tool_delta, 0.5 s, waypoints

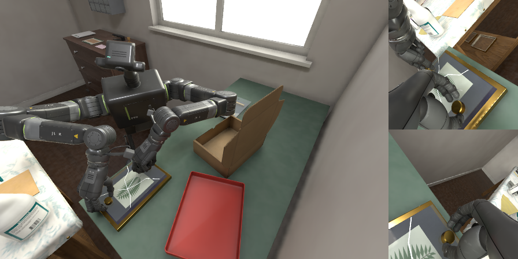R -300 572 269, 0 100 -1, -26 0 -96, 28, tips 15 25 124, 24 68 125, 6 68 125, -10 41 64, -22 40 57. L -191 573 408, 0 100 0, 82 0 57, 28, tips 14 -25 124, 24 -68 125, 6 -68 125, -10 -41 65, -22 -39 59. Base. Camera 605, -1 68 73, 100 1 0

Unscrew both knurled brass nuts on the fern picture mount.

R501499500500499594499t500502500m500500500r500500500l500500500 L499500500501501593499t500500500m500500500r500501500l500500500 B500500500
